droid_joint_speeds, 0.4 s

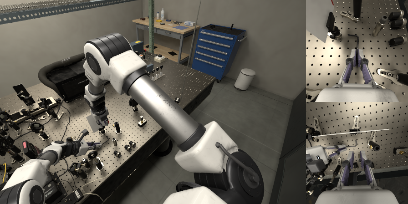R joints 121 -3 87 -1 -25 10, 648 -233 1050, 15 -2 -99, -12 -99 0, 18. L joints 78 -22 28 57 -50 71, 645 -161 921, -3 -73 -68, -100 3 0, 4. Torso joints 832. Camera 116 -62 1651, 50 -55 -67, -73 -68 0

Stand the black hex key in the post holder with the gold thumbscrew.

[0.08, 0.08, -0.11, 0.50, -0.66, -1.19, 0.81, 0.66, 0.13, 0.90, 0.44, -0.39, 0.12, 1.00, -0.001]
